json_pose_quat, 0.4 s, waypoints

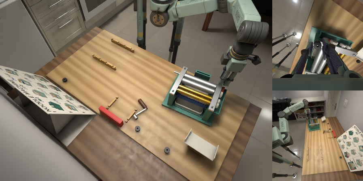R 684 289 161, 0 0 -100, 100 -7 0, 30. Base. Camera 1196 -12 795, -54 -9 -83, -12 99 -3
{"arm": {"position": [0.684, 0.289, 0.161], "rotation": [0.001, -0.732, -0.682, -0.001], "gripper": 0.030}, "base": [0.000, 0.000, 0.000]}

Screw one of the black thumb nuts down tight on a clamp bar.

{"arm": {"position": [0.683, 0.288, 0.161], "rotation": [0.000, -0.526, -0.851, -0.001], "gripper": 0.015}}
